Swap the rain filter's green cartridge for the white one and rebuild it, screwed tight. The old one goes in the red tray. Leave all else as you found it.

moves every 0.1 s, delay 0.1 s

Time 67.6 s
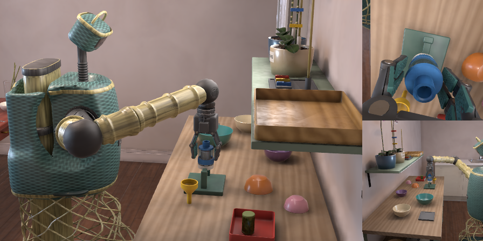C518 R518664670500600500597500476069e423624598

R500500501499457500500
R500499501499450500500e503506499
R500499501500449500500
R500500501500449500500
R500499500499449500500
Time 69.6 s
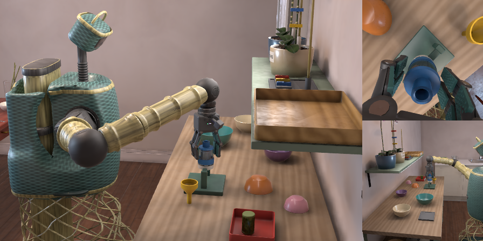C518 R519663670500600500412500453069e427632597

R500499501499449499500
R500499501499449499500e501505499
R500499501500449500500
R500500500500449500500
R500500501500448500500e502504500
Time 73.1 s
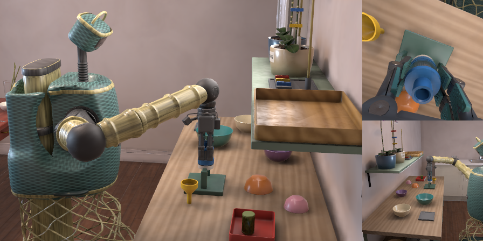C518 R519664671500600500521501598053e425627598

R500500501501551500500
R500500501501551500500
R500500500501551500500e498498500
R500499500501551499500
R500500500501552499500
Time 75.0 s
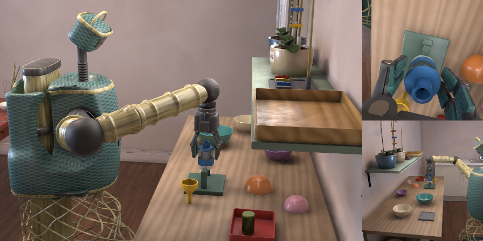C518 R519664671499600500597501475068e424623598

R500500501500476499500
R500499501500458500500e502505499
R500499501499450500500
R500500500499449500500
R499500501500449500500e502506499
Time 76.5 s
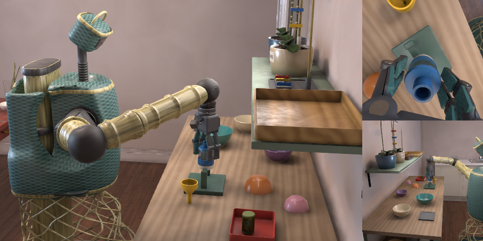C518 R519663671500600500431500572068e426630597

R500500500500449500500
R499499500499449500500e501504499
R499499501499448500500
R501500501500448500500
R500500501500449500500e501505499
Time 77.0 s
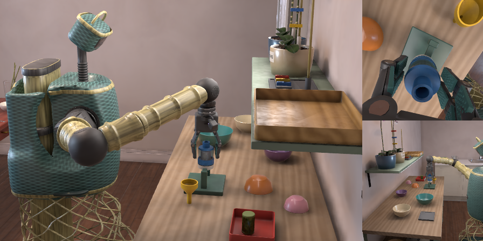C518 R519663671500600500400500492068e427631597

R499500501500449499500
R500500501500449500500
R500499500500449500500e502504500
R500499501500449500500
R500500500499448500500
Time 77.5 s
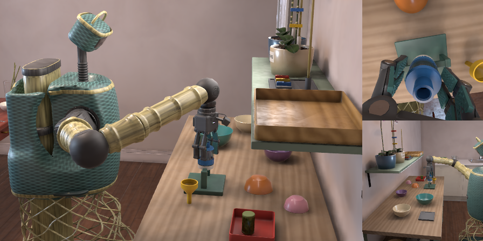C518 R519663671500600500451500413068e427633597

R500500500499449499500e502505500
R500500501500450500500
R500500501500467500500
R500499501500487500500
hold
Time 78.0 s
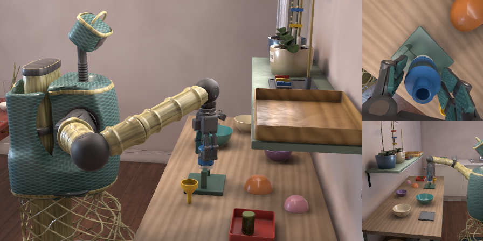C518 R519664671500600500536500407068e428635597

R500500500500500500476
R500500500
hold
hold
R500499501500502500500
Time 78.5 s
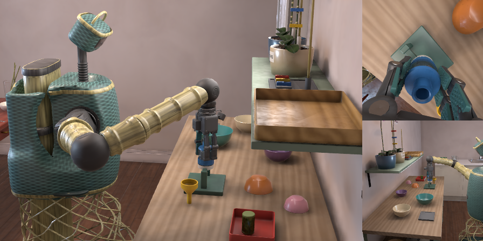C518 R519664671500600500537500407054e428635597

R500499501500518500500
R500500501500538500500e500499500
R499500501500549500500
R499500501500551500500
R499500501500551500500e499498500
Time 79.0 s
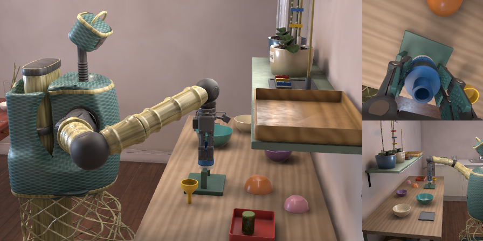C518 R519664671500600500470500404054e428633597

R499500502501551500500
R500500502501552500500
R500500502501551500500e499499500
R500500502501551500500
R500500502501551500500
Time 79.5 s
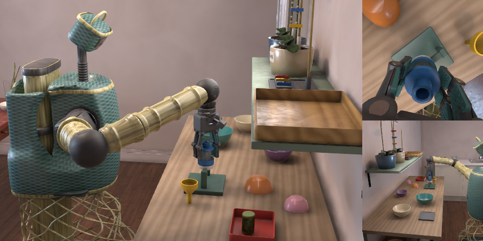C518 R519664670500600500408500462054e427632597

R500500502500551500500
R500500502500551500500e499498500
R500500502501551500500
R501500502501551500500
R501500502500552500500e499497500
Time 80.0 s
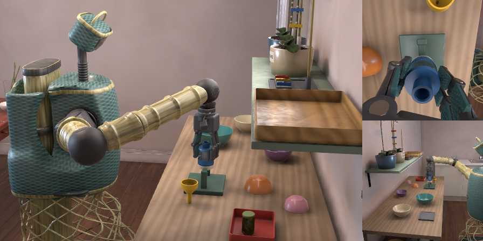C518 R519664670500600500417500555054e426630597

R500500502500551500500
R500500502501551500500
R501500502501552500500e499497500
R501500501501552500500
R501500501501551500500
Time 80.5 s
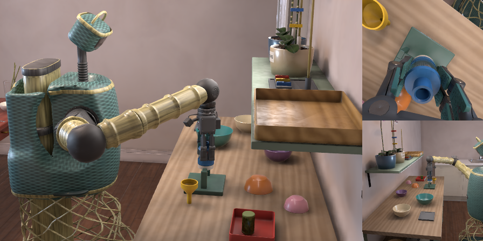C518 R519664671500600500509500600054e425628598

R501500501501551500500e498498500
R501500501501552500500
R501500501501551499500
R501500501500551499500e498498500
R501500501500546499500
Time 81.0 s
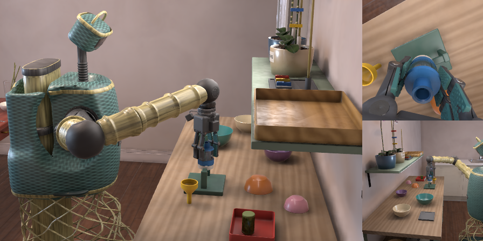C518 R519664671499600500587501548054e425625598

R500500501501540499500
R500500501501535499500
R500500501500530499500e499499500
R500499501500526500500
R500499501501524500500
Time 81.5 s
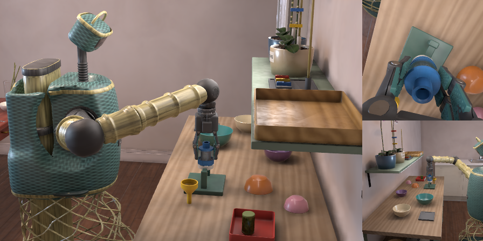C518 R519664670499600500599501489055e424624598

R500499501501516499500
hold
R500500501500502500500
hold
R500500501500501500522
hold
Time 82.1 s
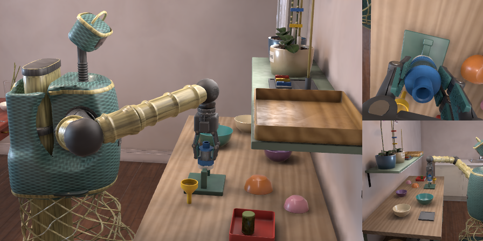C518 R519664671500600500597500476053e424624598

hold
hold
R500499501
R500491501
R500481501
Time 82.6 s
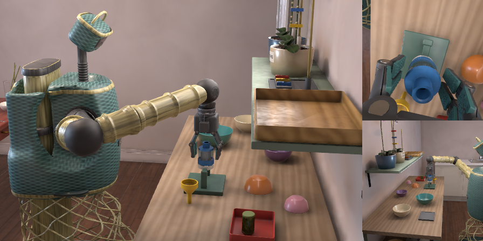C518 R519664671500600501597500475076e424623598

R500467501e503490504
R499456500500500500503e503487505
R498454497499500500503e501485505
R496457492499500500504e498487504
R491477481e488501496
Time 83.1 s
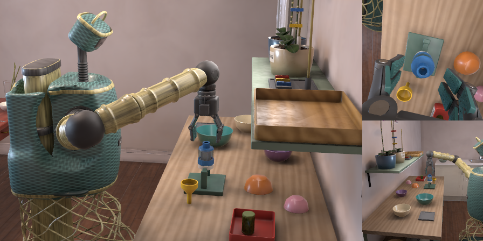C518 R518643670500600500597500475078e424616601

R485502468500500500505e477518488
R484522462e473528485
R485531465e474532486
R486534468
R486534468500500501505
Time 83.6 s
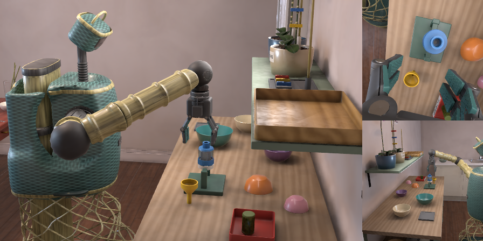C518 R511649653500600500597500475084e410631594

R485533467
R485534468
R488527475499500500500
R492518483
R496510491
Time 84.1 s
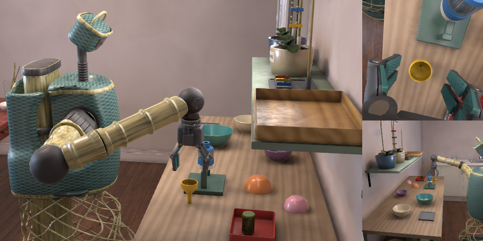C518 R503666636500600501597500475089e397645590

R498503498
hold
hold
R501510501500500500497
R502522502500500500482
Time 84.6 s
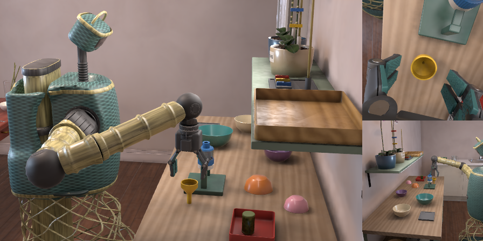C518 R502668635500600500597500475089e396646590

R501525502
R500522502
R500514502
R500507501
hold
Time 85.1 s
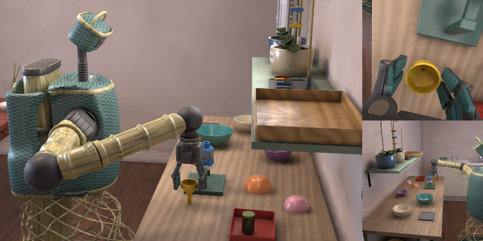C518 R503679635500600500597500475071e395648590

hold
R500500501500501500482
hold
hold
hold
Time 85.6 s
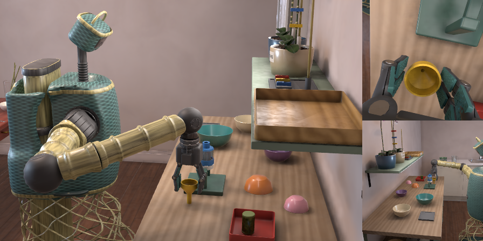C518 R503680635500600500597500475055e394649590

hold
hold
R500487500
R500475501
R500465505
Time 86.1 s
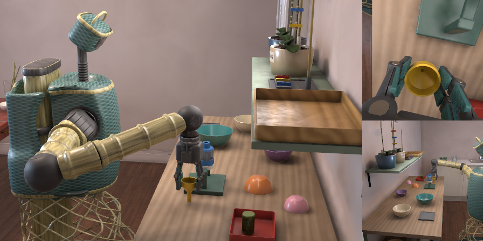C518 R503675635500600500597500475055e395647590

R500458510
R500454519
R500454527
R501455532e521473506
R501455535500499500500e523472508
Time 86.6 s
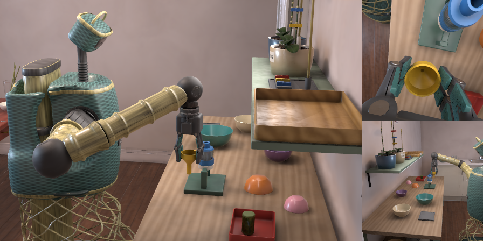C518 R503653644500600500597500475055e401638591

R501456536
R501455536
R504457536e518458515
R509463536e518458517
R522484530e520463518
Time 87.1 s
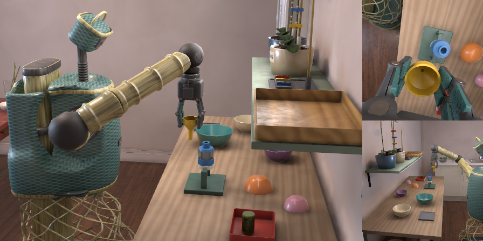C518 R505629663500600500597500475055e413619597

R534506522e521470517
R532518510
R522519502
R510513499
R503505499
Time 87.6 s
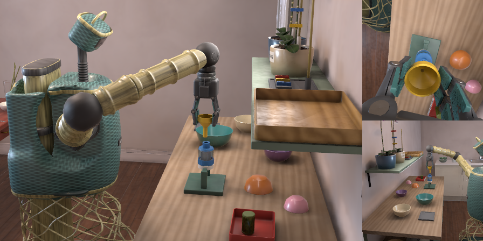C518 R518633671499600500597501475055e423606604

hold
R500500501
hold
R500500500
hold
R500500500
R500500500
hold
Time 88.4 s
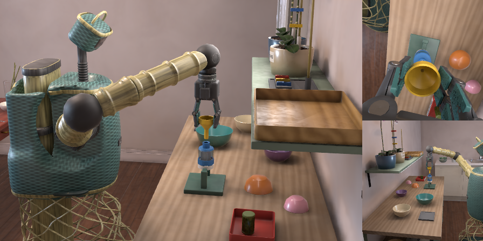C518 R519634671500600500597500475055e423607604

hold
hold
R499504501
R499509501
R500511501
R500511501
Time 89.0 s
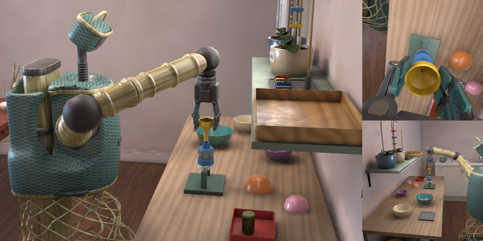C518 R519637671500600500597500475055e423608604

R500511501
R500510501
R500508500
R500506500
hold
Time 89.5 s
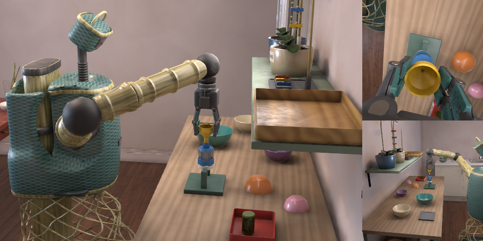C518 R519642671500600500597500475055e422609603

hold
hold
hold
R499500501500500500519
hold
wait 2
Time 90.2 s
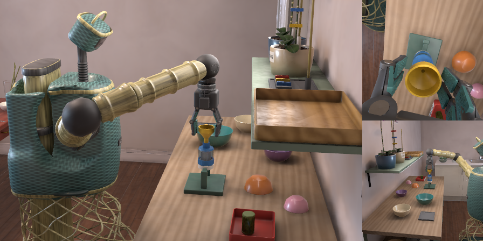C518 R519643671500600500597500475074e422610603

R500497501
R500491501e502499501
R500483501e502496502
R500476501e502492504
R498468501e501488506
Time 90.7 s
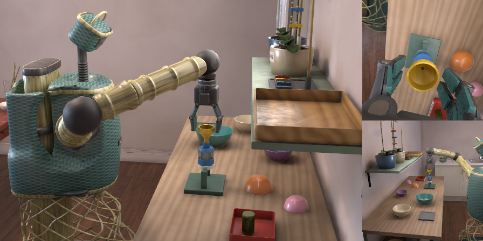C518 R519637671500600500597500475074e423609603

R493460501e499485507
R483460503e493487504
R470467505e486494499
R460480506e480502494
R454493507e476510490
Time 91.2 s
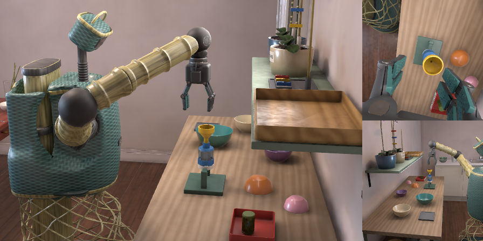C518 R509619672500600500597500475074e419603605

R458501506e479513490
R468504505
R481503504
R492502502
R498500501
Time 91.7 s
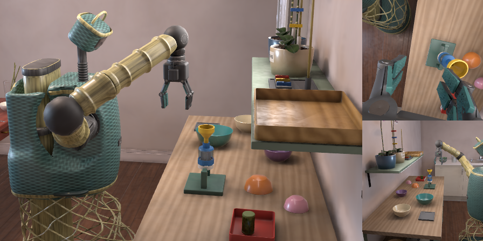C518 R492619675501600500597499475074e409608601

hold
hold
hold
hold
hold
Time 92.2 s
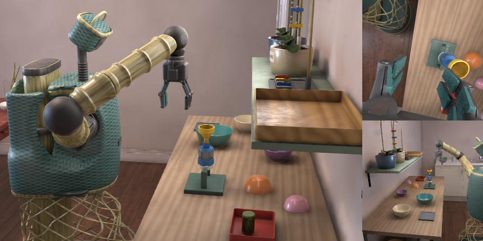C518 R492619675500600500597500475074e409608601

hold
hold
hold
hold
hold
